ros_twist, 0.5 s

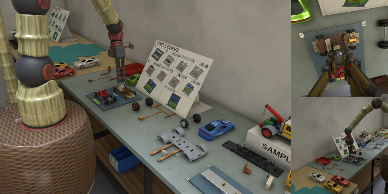R 496 232 95, -1 -14 -99, -12 -98 14, 13. Base. Camera -147 -896 647, 52 72 -46, 81 -58 1

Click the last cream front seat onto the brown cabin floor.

twist: {linear: {x: -0.038, y: -0.138, z: 0.005}, angular: {x: -0.01, y: 0.00, z: -1.18}}
gripper: {position: 0.012}
cmd_vel: {linear: {x: 0.000, y: 0.000}, angular: {z: 0.000}}
